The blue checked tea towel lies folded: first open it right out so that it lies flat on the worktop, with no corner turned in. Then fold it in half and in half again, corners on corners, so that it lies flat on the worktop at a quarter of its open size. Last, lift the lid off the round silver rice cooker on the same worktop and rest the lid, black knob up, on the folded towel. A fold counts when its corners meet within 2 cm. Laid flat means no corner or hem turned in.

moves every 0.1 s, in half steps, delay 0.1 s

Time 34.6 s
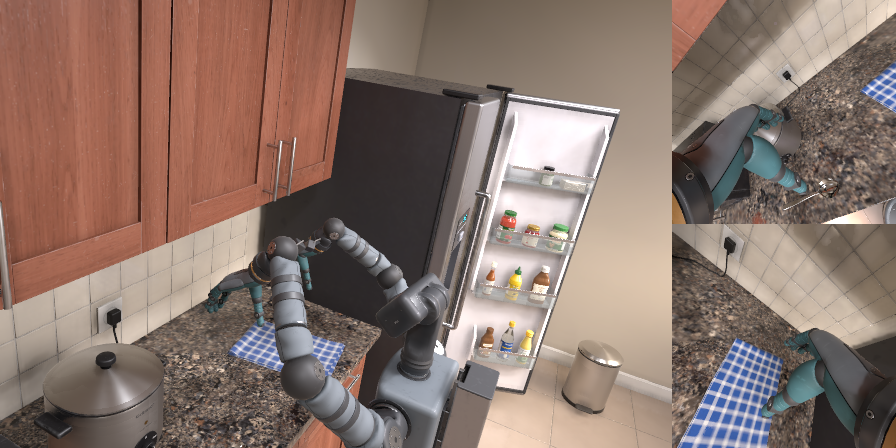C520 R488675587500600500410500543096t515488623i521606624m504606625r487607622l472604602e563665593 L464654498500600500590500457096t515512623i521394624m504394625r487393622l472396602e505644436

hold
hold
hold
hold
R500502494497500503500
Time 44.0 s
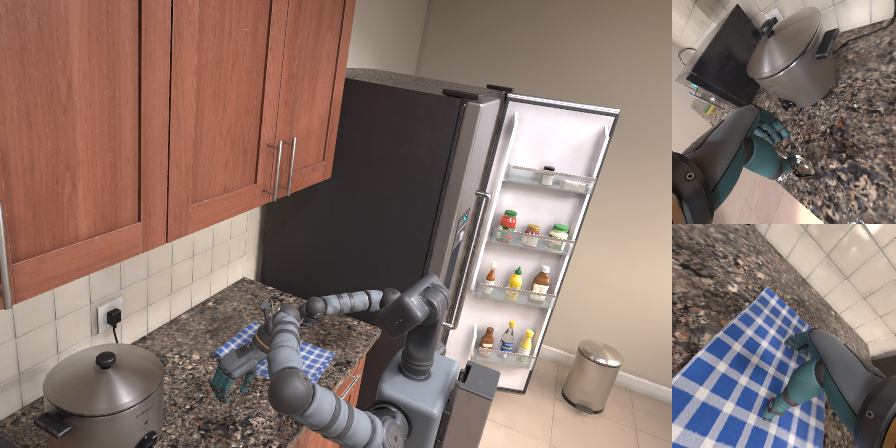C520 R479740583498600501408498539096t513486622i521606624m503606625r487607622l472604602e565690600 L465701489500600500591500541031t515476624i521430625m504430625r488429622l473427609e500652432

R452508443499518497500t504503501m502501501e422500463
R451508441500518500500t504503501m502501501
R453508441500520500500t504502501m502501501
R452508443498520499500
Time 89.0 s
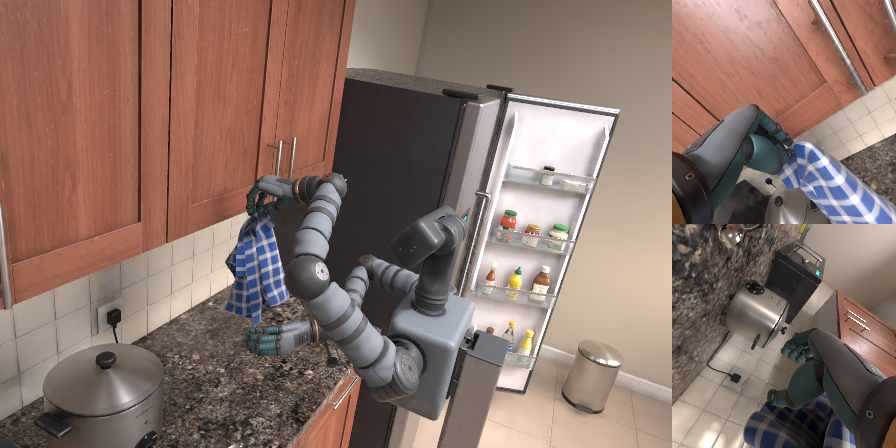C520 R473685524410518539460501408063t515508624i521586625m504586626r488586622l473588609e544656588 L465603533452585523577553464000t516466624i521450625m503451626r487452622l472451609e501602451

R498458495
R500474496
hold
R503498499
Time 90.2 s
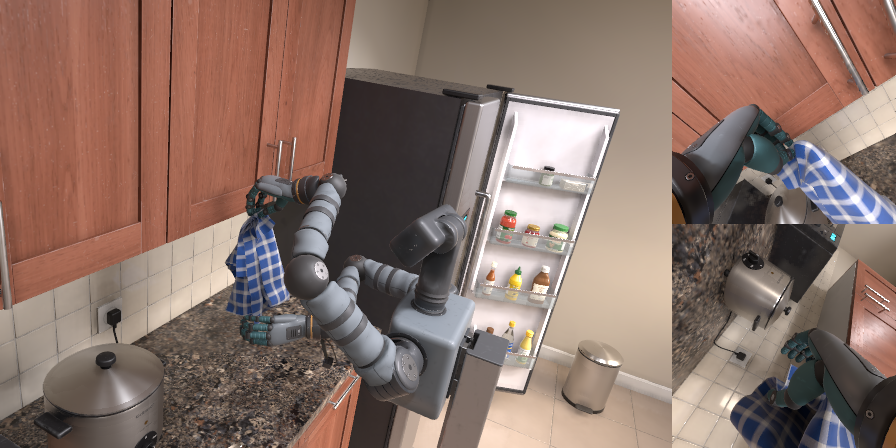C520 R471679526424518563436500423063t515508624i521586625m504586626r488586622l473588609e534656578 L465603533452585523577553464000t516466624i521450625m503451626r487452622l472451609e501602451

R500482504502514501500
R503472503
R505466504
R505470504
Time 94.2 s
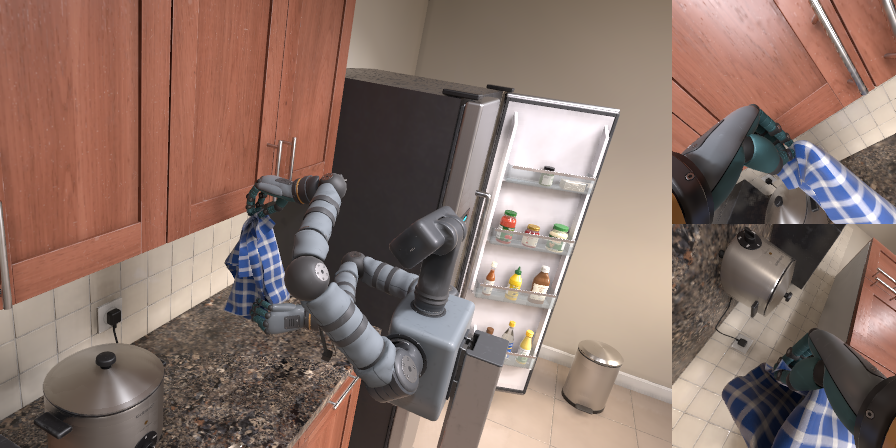C520 R471672528428517567432501427000t515541625i522550625m503548626r488547621l473549609e533651577 L465603533452585523577553464000t516466624i521450625m503451626r487452622l472451609e501602451

hold
Rt506539477
R506498502 L504498500501498498500
R511496509498496499500 L503500499504488491500
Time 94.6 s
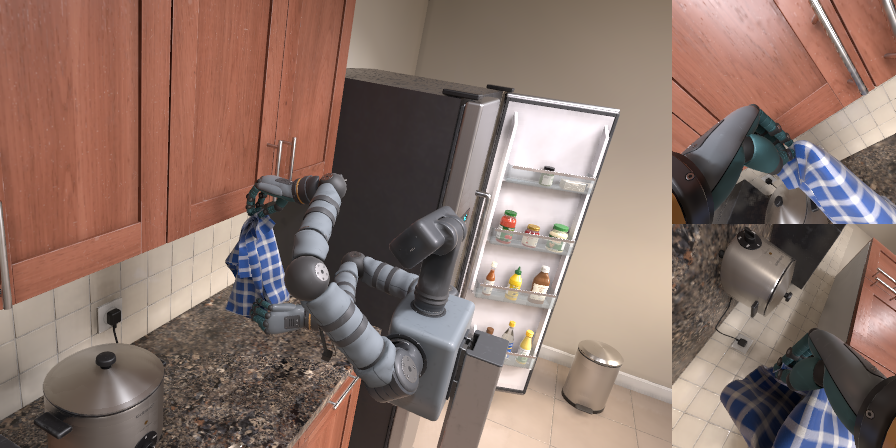C520 R471672528428517567432501427000t515542624i522549625m505548626r488547621l473549609e533651577 L465603533452585523577553464000t516466624i521450625m503451626r487452622l472451609e501603451

R518494514497490497500 L502502501510480482500
R521494517497486497500 L503504503511476479500
R523494518496486498500 L503504503509474478500
R524492516494486498500 L502502501509474478500
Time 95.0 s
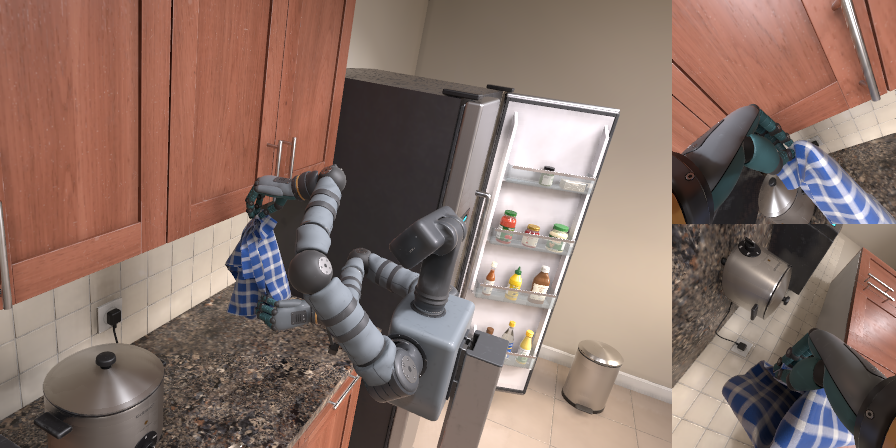C520 R474671531424519561437501422000t515542624i522549625m505548626r488547621l473549609e538650583 L465604533461589522588543480000t516466624i521450625m503451626r487452622l472451609e502601455

R522492516497488497500 L501502498511474479500
R522492516497488497500 L501504498511474479500
R521494517495486496500 L501504498511476479500
R523492523494484493500e565482542 L501506498516478478500
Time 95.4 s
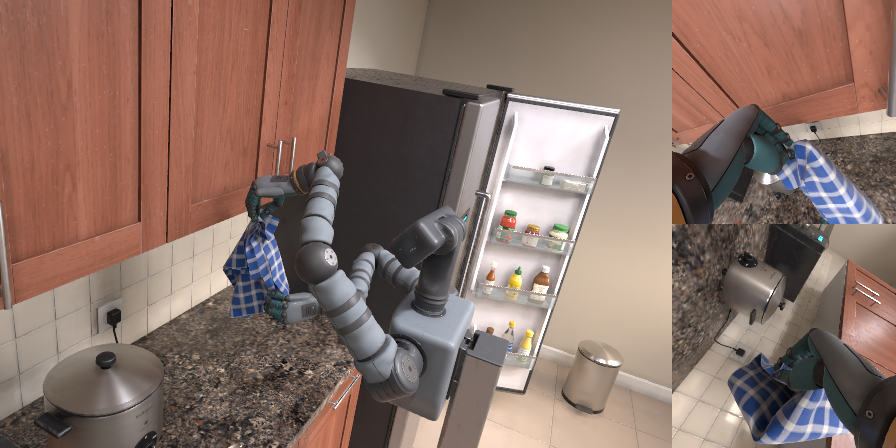C520 R479670535418524551447499415000t515542624i522549625m505548626r488547621l473549609e550649593 L465605533474594523596526503000t516466624i521450625m503451626r487452622l472451609e505600464

R525488528493484491500 L501506498519478480500t505461480
R526488530491482490500 L502506496521478481500
R527488533491482490500 L503508497521480481500
R527486535491482490500 L503508497521480481500
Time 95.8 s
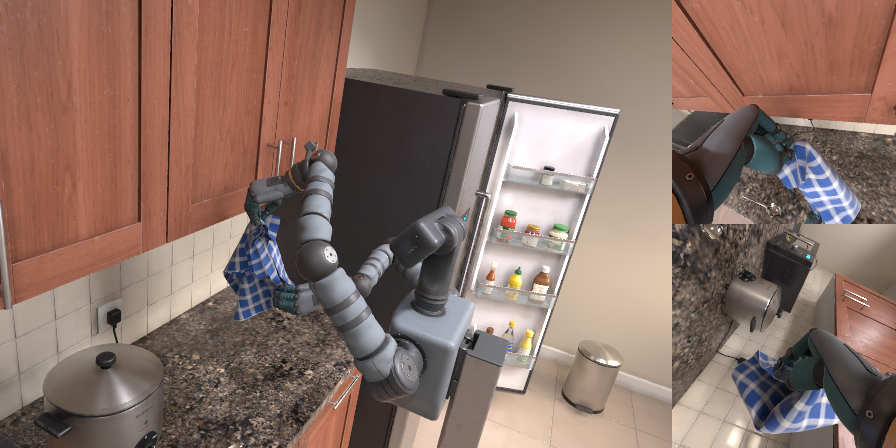C520 R484668542414533539458497409000t515542624i522549625m505548626r488547621l473549609e569644602 L465607534484593534597509522000t516466624i521450625m503451626r487452622l472451609e504601466

R527486535489482489500 L502510496520480482500e497502503
R528480538487484490500 L501510498520482484500
R528476538485486489500 L502508496518484484500
R524476532485490489500e562470496 L502508496512486486500
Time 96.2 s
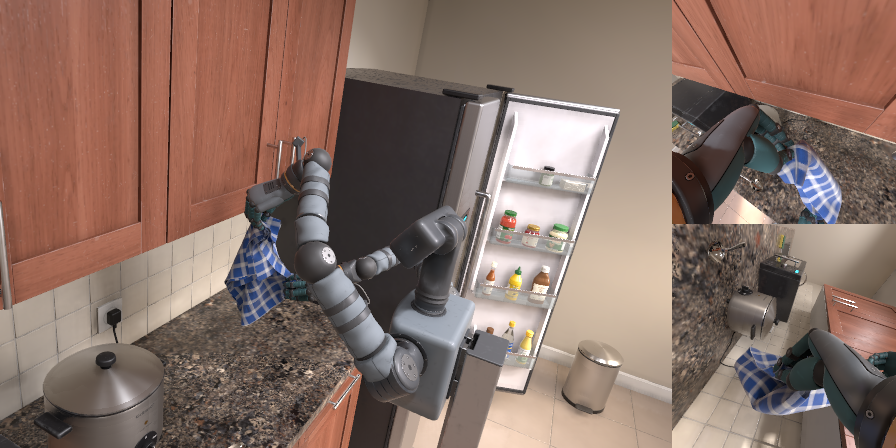C520 R489665549413541526468493405000t515542624i522549625m505548626r488547621l473549609e584642604 L465609535490589544594494534000t515465624i521450625m503451626r488453622l472451609e503601466

R519476527487494490500 L502506496505492493500
R517478527489496491500 L501508498502496496500
R516478524489496491500 L501508498
R516478524489494491500 L503508499502496496500
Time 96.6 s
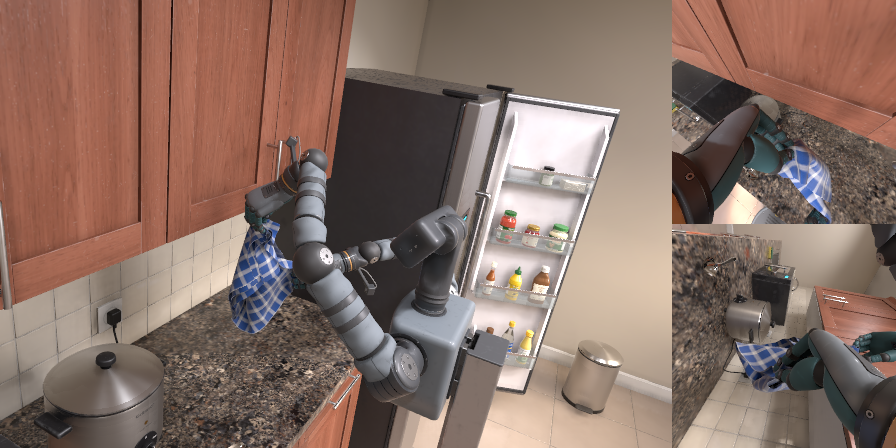C520 R494660556415549518472485405000t515542624i522549625m505548626r488547621l473549609e597637603 L465610535492588547591487539000t515465624i521450625m503451626r488453622l472451609e503602466

R522470531485494489500 L503510499502496496500
R528460538479492487500e520528500 L502514501500496496500
R529450540476492486500e515520500 L504516502500494496500
R526440541473494487500e506510500 L503518503500494496500
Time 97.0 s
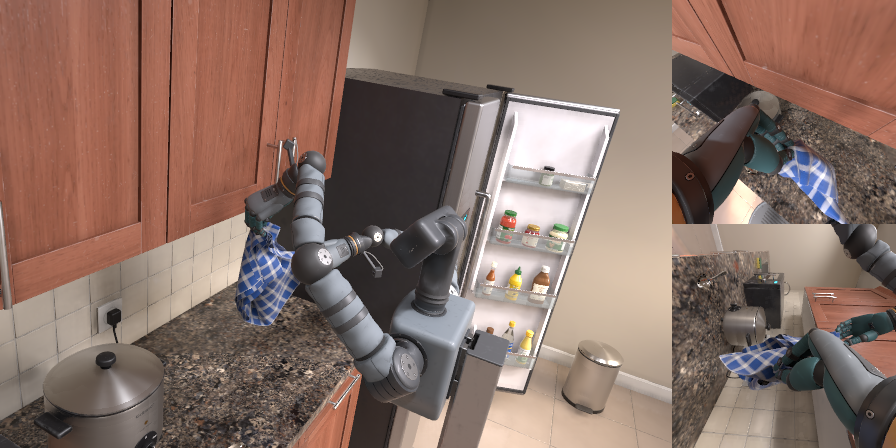C520 R499651565419559504475472407000t515542624i522549625m505548626r488547621l473549609e604643602 L466614536493588547589484543000t515465624i521450625m503451626r488453622l472451609e502603468

R525430539469498487500e503498499 L501518503500494494500e502500510
R524426536466500488500 L499520502499492493500e506500511
R522424535468500489500 L502518501500492494500e504502512
R521426537468498489500 L504520502500494494500e497506512
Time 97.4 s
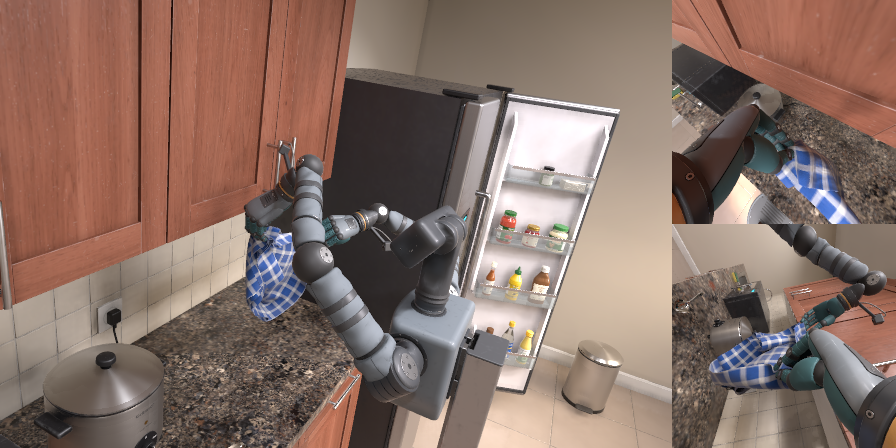C520 R505636574425565488473453416000t515542624i522549625m505548626r488547621l473549609e604642602 L466618538495588546586480548000t515465624i521450625m503451626r488453622l472451609e502604469

R518440529474498489500 L502516501500496496500e497506512
R510470513 L503508499
R503492499498502499500
hold
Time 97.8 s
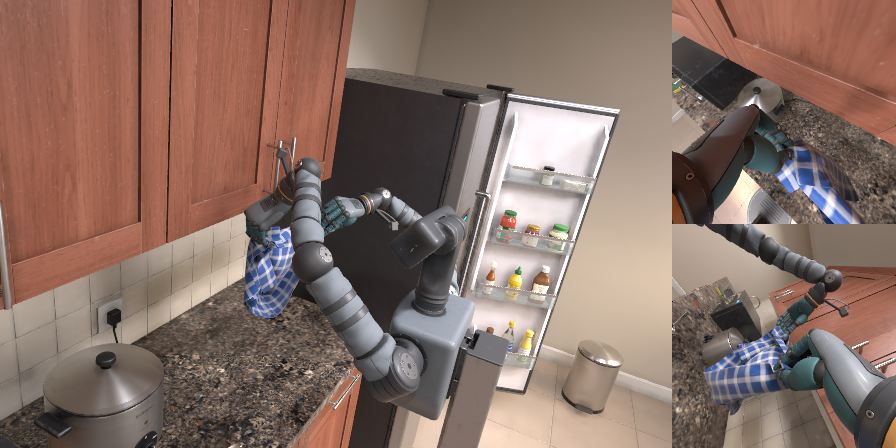C520 R507628578428567480471445422000t515542624i522549625m505548626r488547621l474550610e603640602 L466620539496589546584478549000t515466624i521450625m503451626r488453622l472451609e502604470

hold
hold
hold
hold
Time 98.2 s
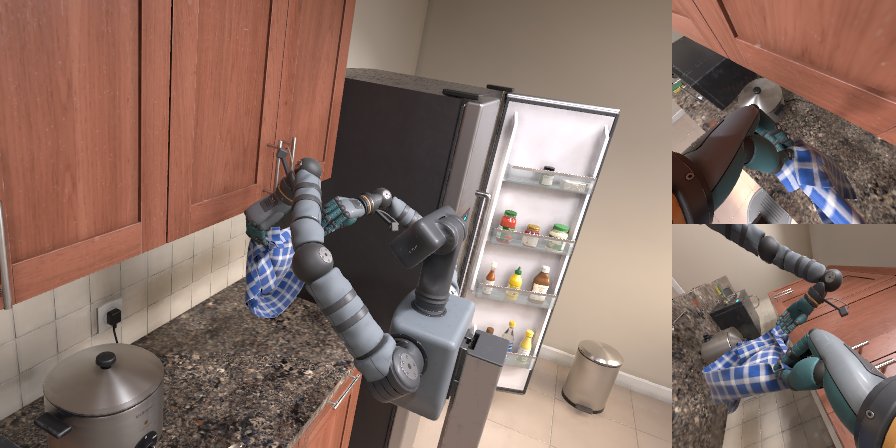C520 R507628578428566480471445422000t515542624i522549625m505548626r488547621l474550610e603640602 L466620538496589546584478549000t515466624i521450625m503451626r488453622l472451609e502604470

hold
hold
hold
hold
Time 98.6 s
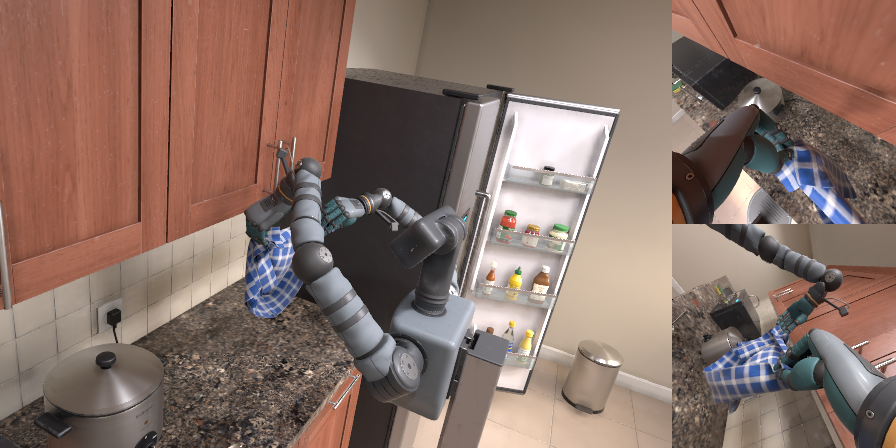C520 R507628578428567480471445422000t515542624i522549625m505548626r488547621l474550610e603640602 L466620538496589546584478549000t515466624i521450625m503451626r488453622l472451609e502604470

hold
hold
hold
Lt503473488i498513494m502504496r499492502l498492502
Lt501500499i500487501m500482500r499475502l498481503
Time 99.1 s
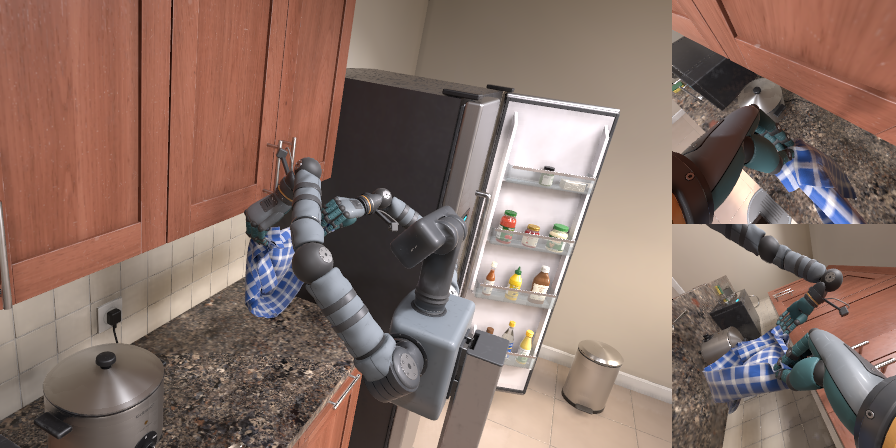C520 R507628578428567480471445422000t515542624i522549625m505548626r488547621l474550610e603640602 L466620538496589546584478549000t515466624i521450625m503451626r488453622l472451609e502604470

Lt500523501i501469501m500465501r498465501l500465500
R502498496 Lt500530501i503470500m500470500r500470499l502472499
Li501479499m501484499r501484498l502482498
Lt500511500i500490499m501493498l501492498
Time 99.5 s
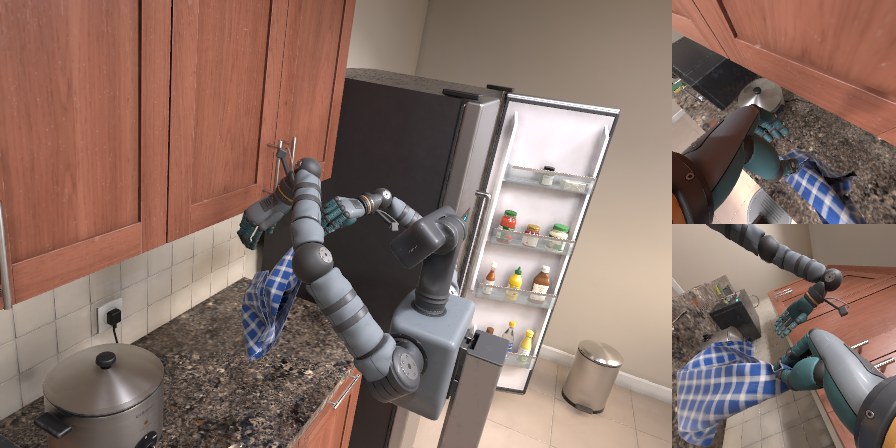C520 R507628578428566480471445422000t515542624i522549625m505548626r487547621l473549609e603640602 L466620538496589546584478549051t515486625i521421626m503419627r486417623l472417611e502604470

R502498496
hold
L502500496t500499500
hold
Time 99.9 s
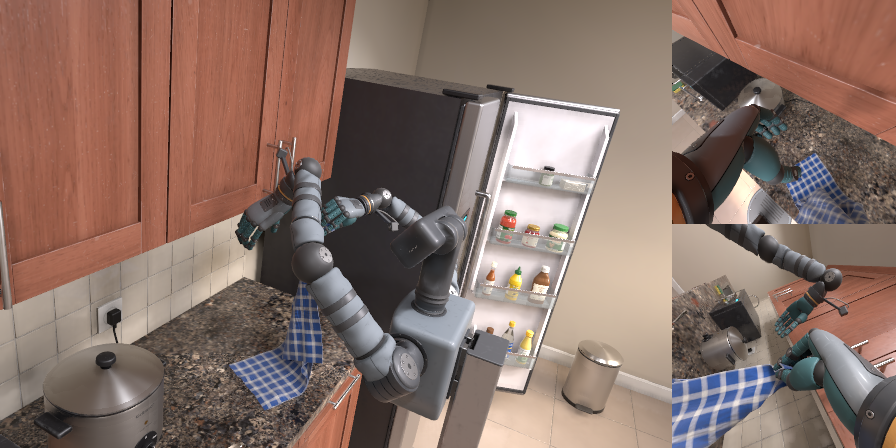C520 R507628578428566480471445422000t515542624i522549625m505548626r487547621l473549609e603640602 L466620538496589546584478549063t515492625i521415626m504414625r487414622l472412609e502604470

hold
hold
L502498494
hold
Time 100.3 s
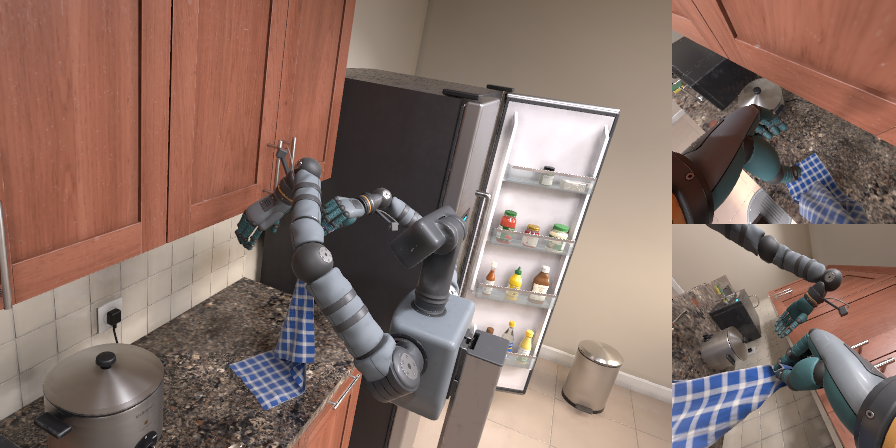C520 R507628578428566480471445422000t515542624i522549625m505548626r487547621l473549609e603640602 L466620538496589546584478549062t515492624i521415626m504414625r487414622l472412609e502604470

L501496483500502500500
R502498496 L498496469497506501500
R500492494 L497494451497512503500
R501486492 L496492438494518504500
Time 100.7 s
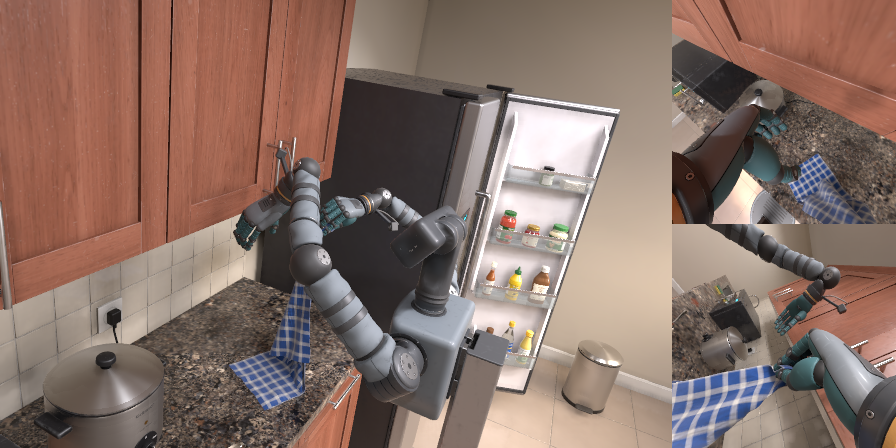C520 R507627578428566480471445422000t515543624i522549625m505548626r487547621l473549609e603640602 L465619533497589545587480545062t515492624i521415626m504414625r487414622l472412609e500604464

R502468490496504500500 L495494435494520504500
R502448490492508503500 L495496439494518504500
R500430489490510504500 L497502451490522509500
R499418487488510504500 L496510462486526514500
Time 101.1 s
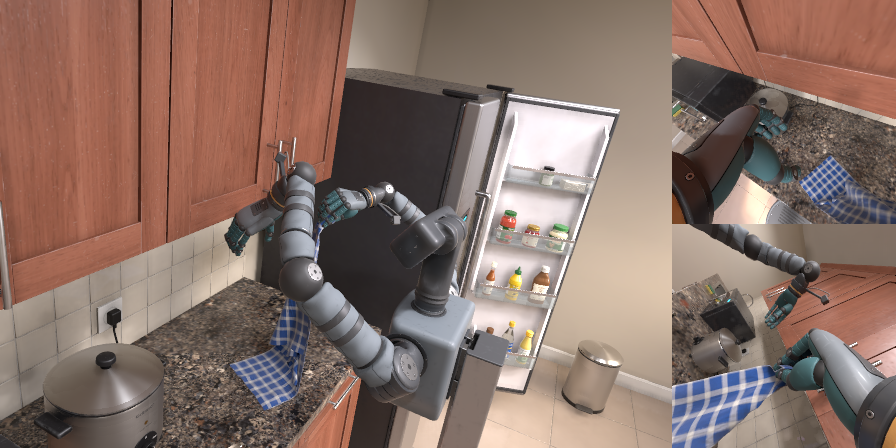C520 R506617576426564480468440426000t515543624i522549625m505548626r487547621l473549609e601637602 L464619520500592540594486532062t515492624i521415626m504414625r487414622l472412609e498606452

R500412485488510504500 L494518472485528515500
R500412485488510504500 L495522476487528516500e493512465
R500414485490512504500 L497522477487528516500
R501414483490512504500e484456487 L497520475485528515500
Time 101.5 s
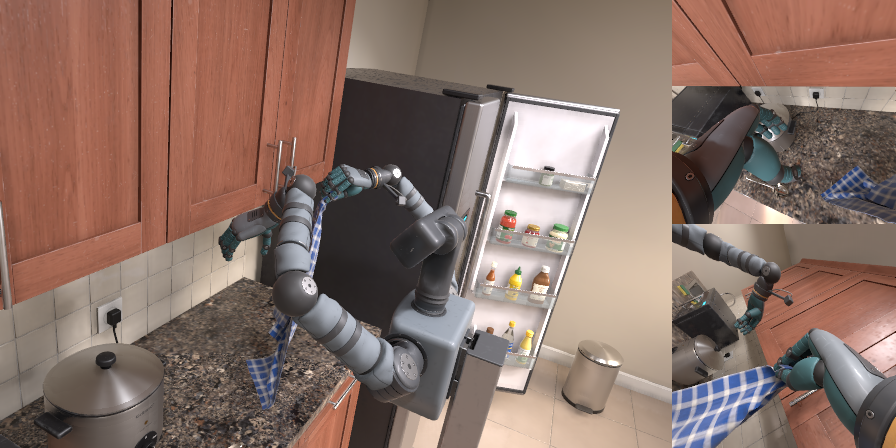C520 R506600574423561480464434434000t515543624i522549625m505548626r487547621l473549609e598631601 L462623515496595531599499515062t515492624i521415626m504414625r487414622l472412609e496608445

R501414483488510504500 L497520475485528515500
R500416485488510504500 L495522476487528516500
R500424485490514504500 L495522476487528516500
R501428483490516504500 L497522477486528518500
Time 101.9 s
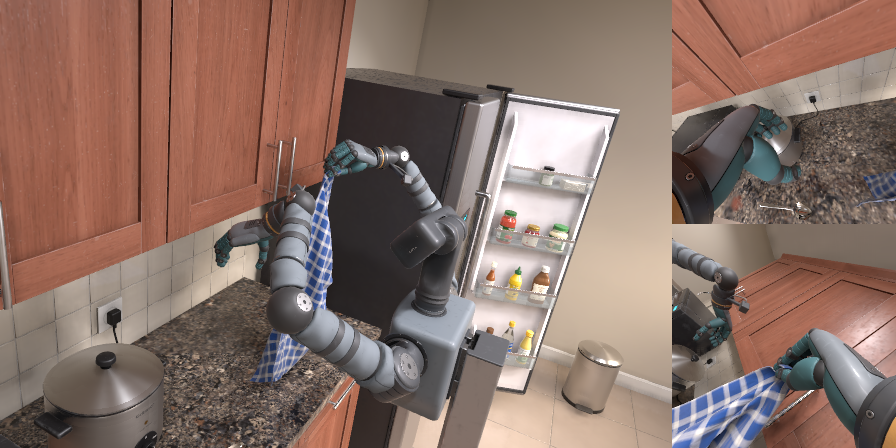C520 R505582571421558481461428443000t515543624i522549625m505548626r487547621l473549609e594622598 L461628510490597522599512492062t515492624i521415626m504414625r487414622l472412609e495612437

R501432481490516504500e484466482 L498522478486528518500
R503434482490516504500e482466482 L497522477485528515500
R502436484488518502500 L496522479485528515500
R502436484488518502500 L497524481487528516500
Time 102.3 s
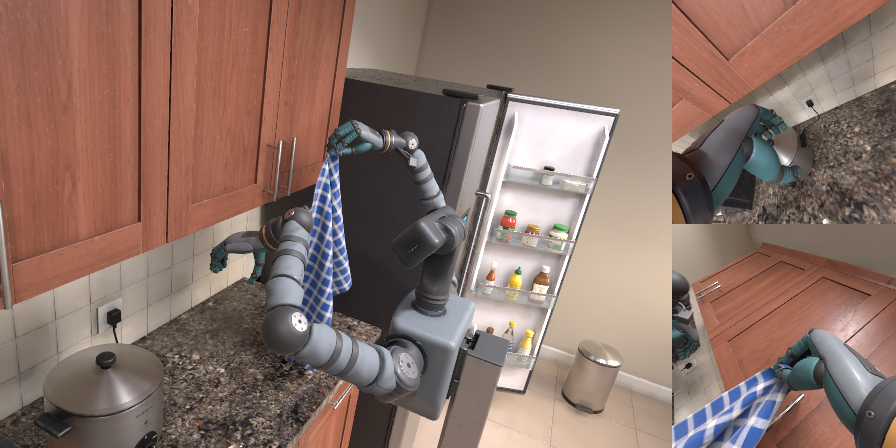C520 R505567568417555487456423455000t515543624i522550626m505548626r487547621l473549609e591614594 L459633506481597514592522469062t515492624i521415626m504414625r487414622l472412609e494617430

R501436481490518502500e482462471 L499526487490530518500
R503434482490518502500 L500526494493530517500
R502436484490516502500 L501526498495530517500
R502438486490516504500e478464460 L500528500495530517500
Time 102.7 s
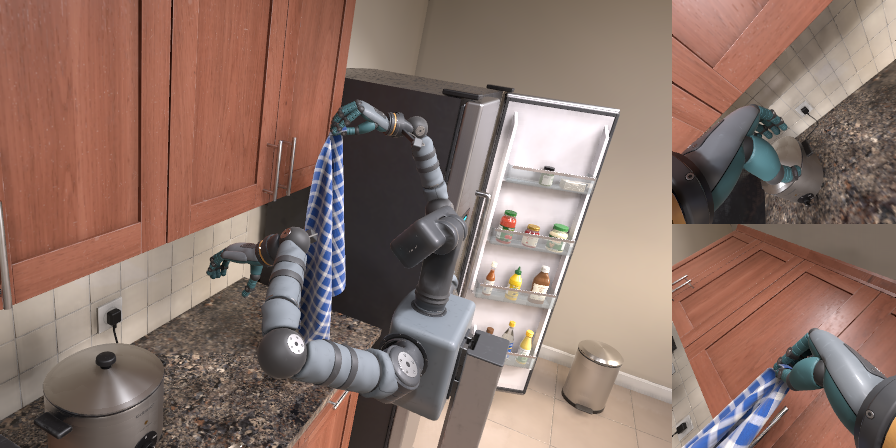C520 R505552565416553494451419467000t515543624i522550626m505548625r487547621l473549609e588605587 L458638504471595512579531448062t515492624i521415626m504414625r487414622l472412609e495624422

R502460490 L501528503495530517500
R502486494499504502500 L500528504495530517500
L500528504494530519500
L501530503494530519500
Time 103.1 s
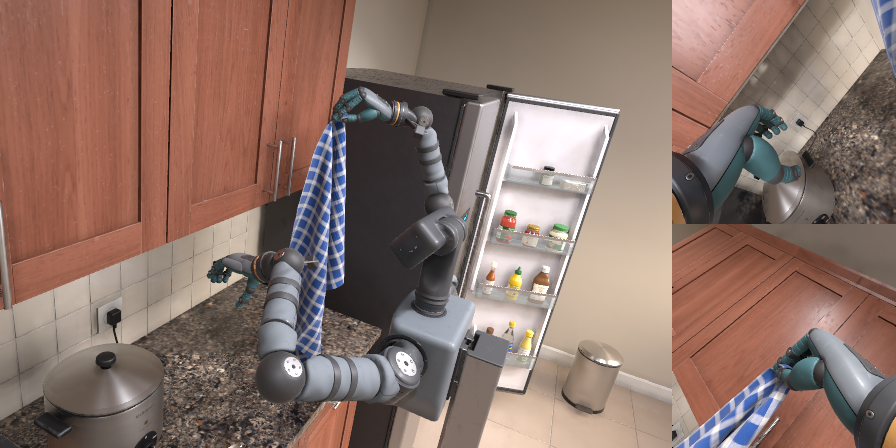C520 R505545564415552497451417473000t515543624i522550626m505548626r487547621l473549609e585599581 L457645505460590517557539428062t515492624i521415626m504414625r487414622l472412609e496632415

L501530503495530517500e510524476
L501528503495530517500e511520479
L499528502495530517500
L499530502495530517500
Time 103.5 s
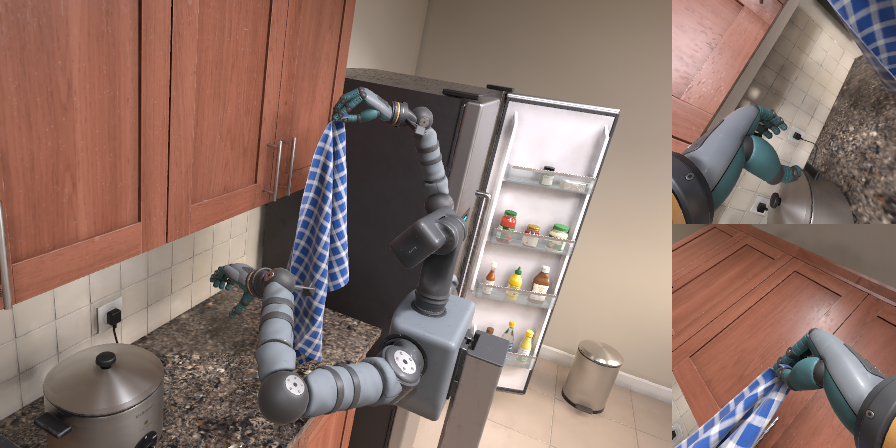C520 R505546564414552497451417473000t515543624i522550626m505548626r487547621l473549609e585599581 L456651506453585522536542417062t515492624i521415626m504414625r487414622l472412609e498636411

L499530502495532517500
L501528503492532518500
L499528502492530518500
L499528502495528517500
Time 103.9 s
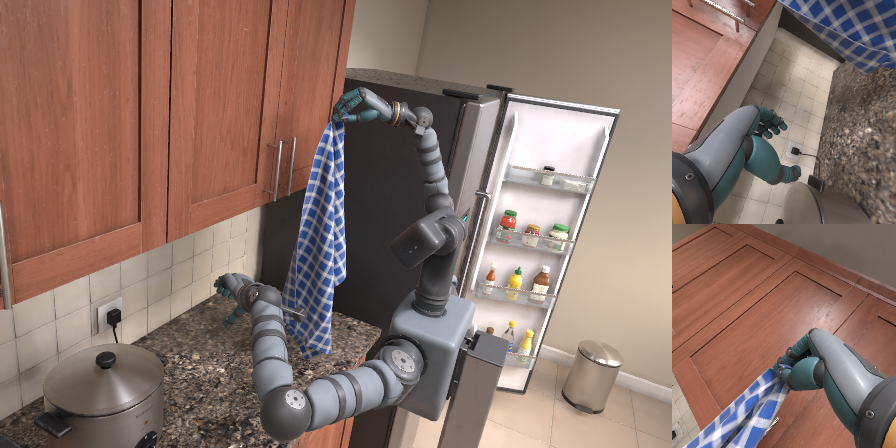C520 R505546564415552497451417473000t515544624i523550626m505548626r487547621l473549609e585599581 L456657507448580530510541409062t515492624i521415626m504414625r487414622l472412609e499641408

L499518502497518512500
hold
L504498500500502500500
L504498500
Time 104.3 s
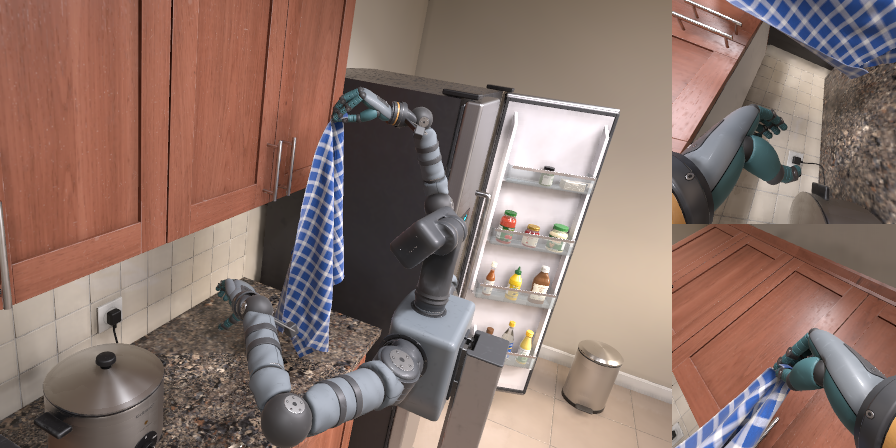C520 R505546564415552497451417473000t515544624i523550626m505548626r487547621l473549609e585599581 L455660507447577535497539408062t515492624i521415626m504414625r487414622l472412609e500643407

hold
hold
hold
hold
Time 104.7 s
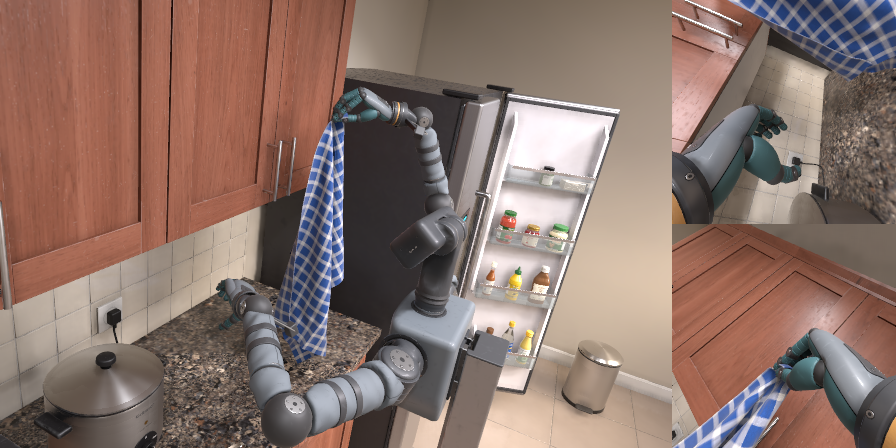C520 R505546564414552497451417473000t515544624i523550626m505548626r487547621l473549609e585599581 L455660507447577535497539408062t515492624i521415626m504414625r487414622l472412609e500643407

L504498502
hold
hold
hold
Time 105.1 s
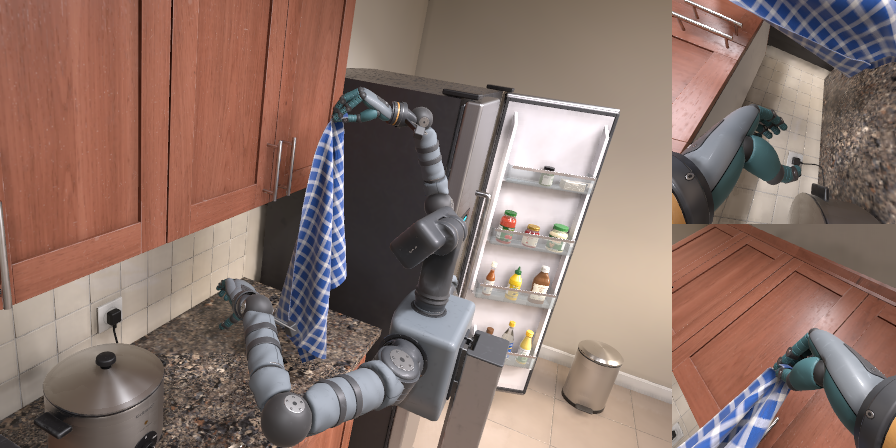C520 R505546564414552497451417473000t515544624i523550626m505548626r487547621l473549609e585599581 L455660507447577535497539408062t515492624i521415626m504414625r487414622l472412609e500643407

hold
hold
hold
hold
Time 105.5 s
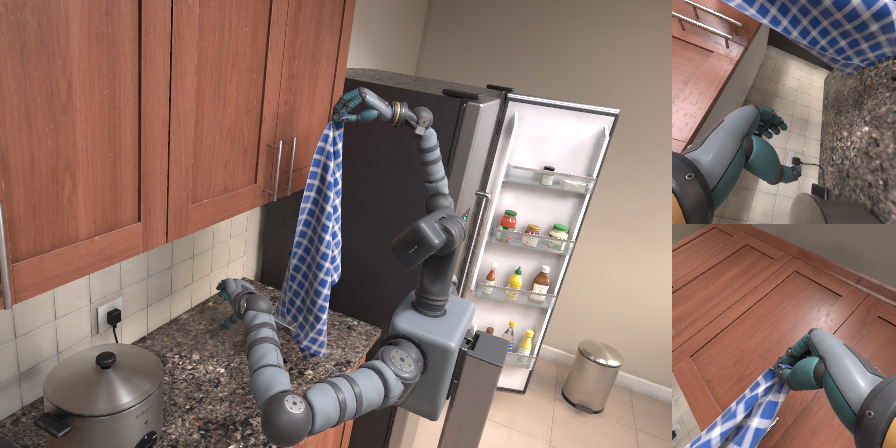C520 R505546564414552497451417473000t515544624i523550626m505548626r487547621l473549609e585599581 L455660507447577535497539408062t515492624i521415626m504414625r487414622l472412609e500643407

hold
hold
hold
hold
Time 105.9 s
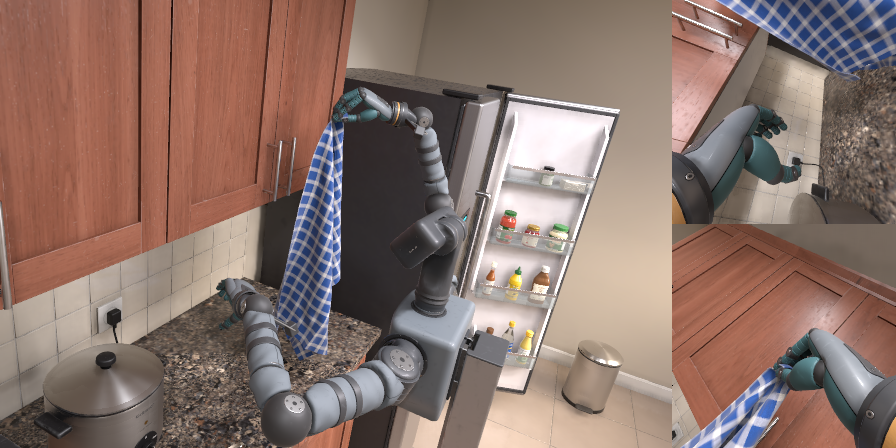C520 R505546564414552497451417473000t515544624i523550626m505548626r487547621l473549609e585599581 L455660507447577535497539408062t515492624i521415626m504414625r487414622l472412609e500643407

hold
hold
L502500501
hold
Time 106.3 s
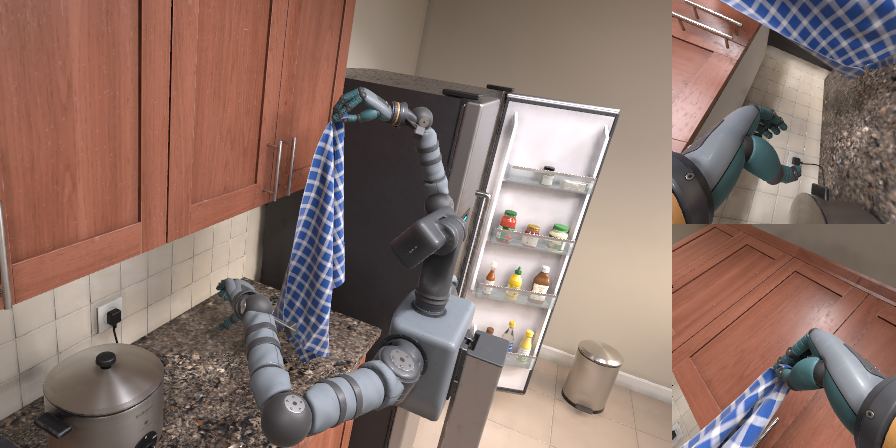C520 R505546564414552497451417473000t515544624i523550626m505548626r487547621l473549609e585599581 L455660507447577535497539408062t515492624i521415626m504414625r487414622l472412609e500643407

hold
hold
hold
hold
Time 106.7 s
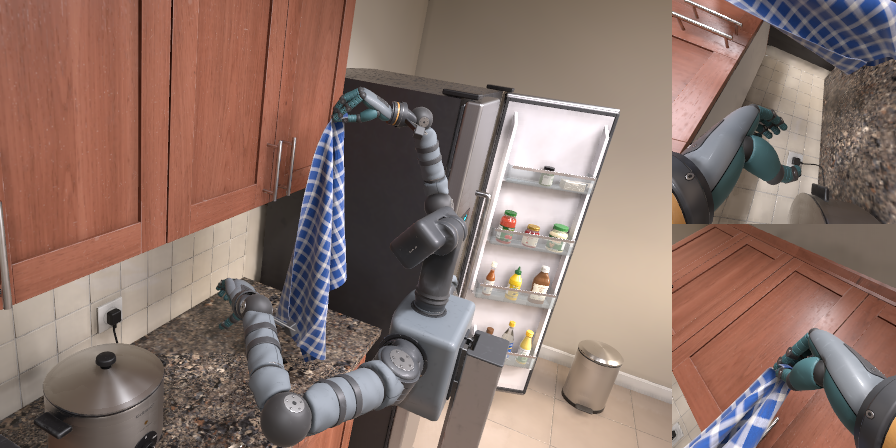C520 R505546564414552497451417473000t515544624i523550626m505548626r487547621l473549609e585599581 L455660508447577535497539408062t515492624i521415626m504414625r487414622l472412609e500643407

hold
hold
hold
hold
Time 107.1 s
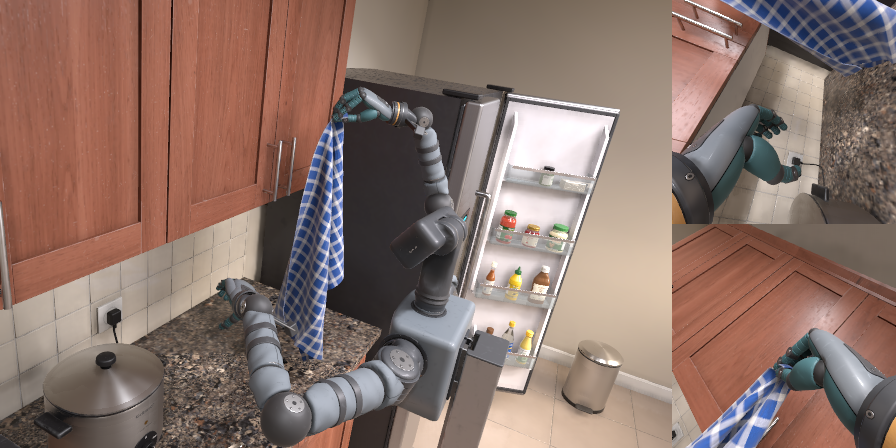C520 R505546564414552497451417473000t515544624i523550626m505548626r487547621l473549609e585599581 L455660508447577535497539408062t515492624i521415626m504414625r487414622l472412609e500643407

hold
hold
hold
hold
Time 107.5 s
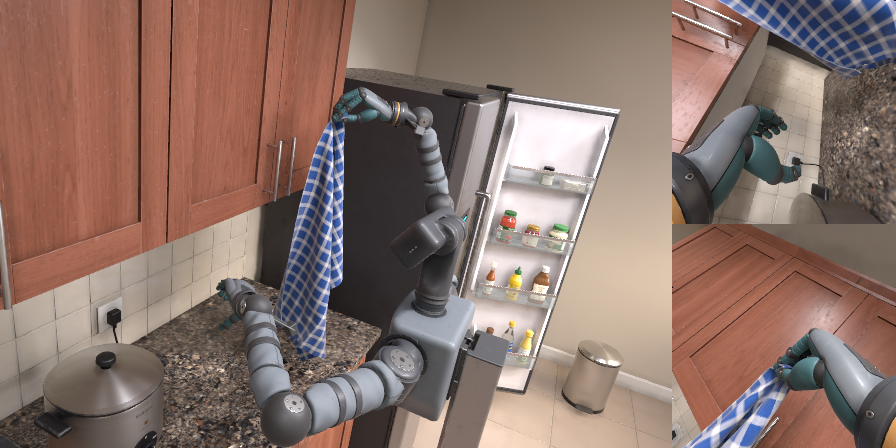C520 R505546564414552497451417473000t515544624i523550626m505548626r487547621l473549609e585599581 L455660508447577535497539408062t515492624i521415626m504414625r487414622l472412609e500643407

hold
hold
hold
hold
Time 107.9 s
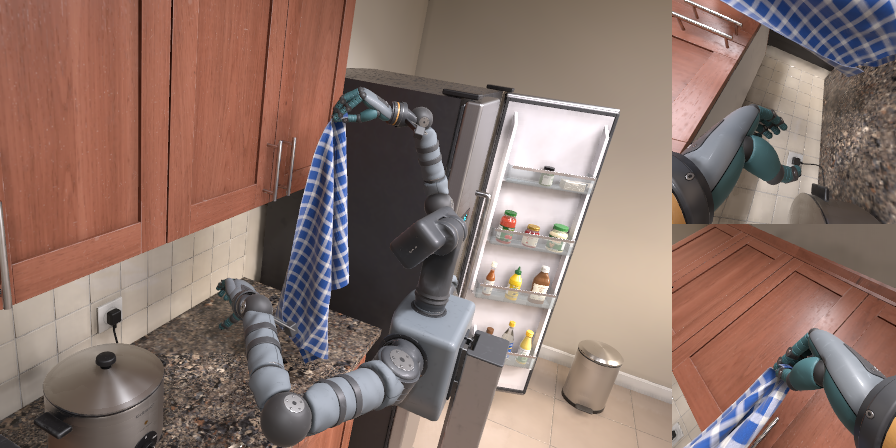C520 R505546564414552497451417473000t515544624i523550626m505548626r487547621l473549609e585599581 L455660508447577535497539408062t515492624i521415626m504414625r487414622l472412609e500643407

hold
hold
hold
hold
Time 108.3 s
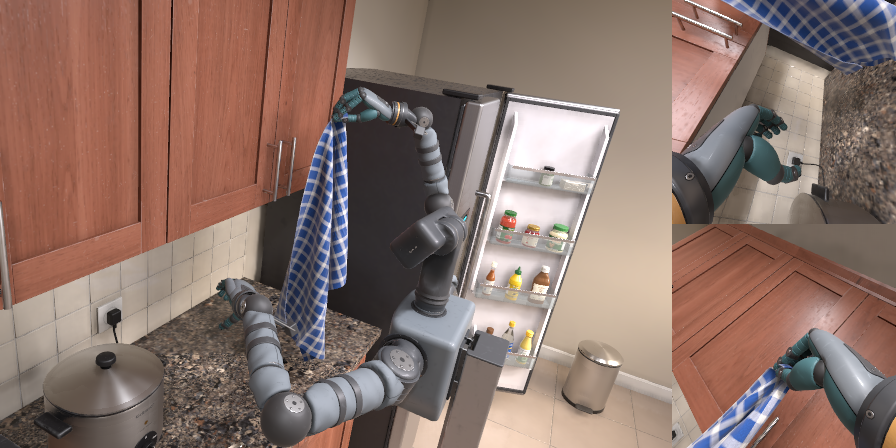C520 R505546564414552497451417473000t515544624i523550626m505548626r487547621l473549609e585599581 L455660508447577535497539408062t515492624i521415626m504414625r487414622l472412609e500643407

hold
hold
hold
hold
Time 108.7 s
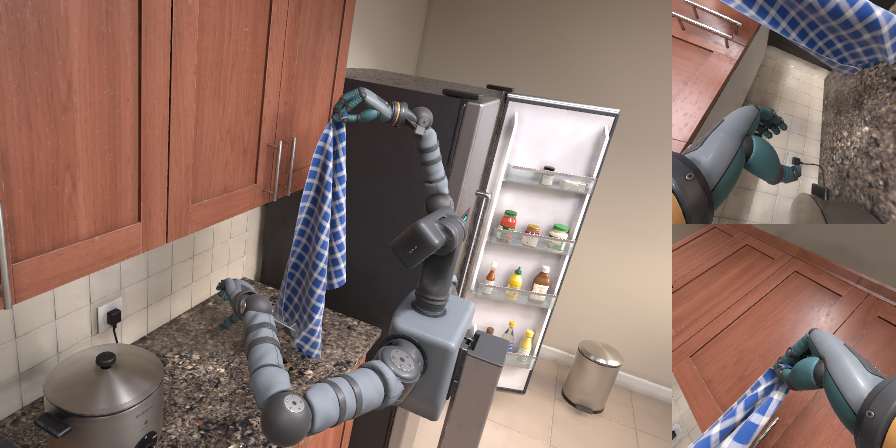C520 R505546564414552497451417473000t515544624i523550626m505548626r487547621l473549609e585599581 L455660508447577535497539408062t515492624i521415626m504414625r487414622l472412609e500643407

hold
hold
hold
hold
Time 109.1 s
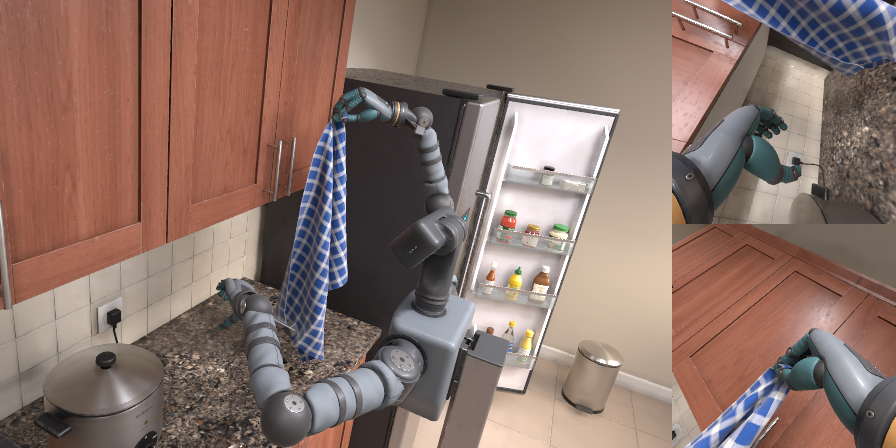C520 R505546564414552497451417473000t515544624i523550626m505548626r487547621l473549609e585599581 L455660508447577535497539408062t515492624i521415626m504414625r487414622l472412609e500643407

hold
hold
hold
hold
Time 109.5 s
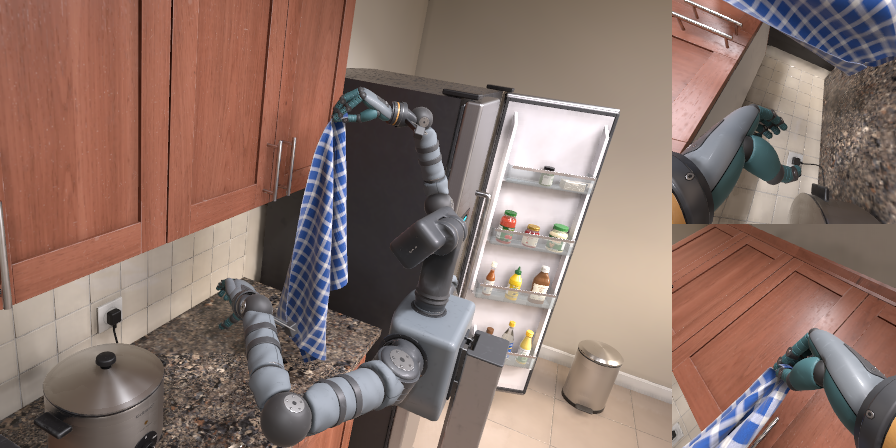C520 R505546564414552497451417473000t515544624i523550626m505548626r487547621l473549609e585599581 L455660508447577535497539408062t515492624i521415626m504414625r487414622l472412609e500643407

hold
hold
hold
hold
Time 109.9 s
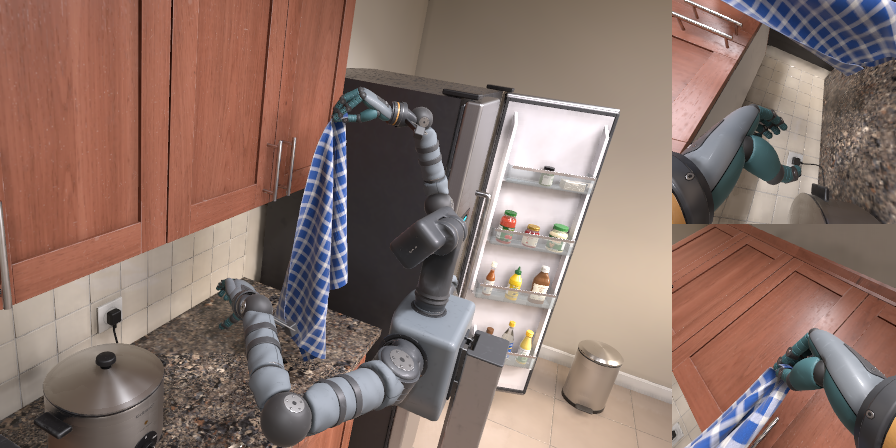C520 R505546564414552497451417473000t515544624i523550626m505548626r487547621l473549609e585599581 L455660508447577535497539408062t515492624i521415626m504414625r487414622l472412609e500643407

hold
hold
hold
hold
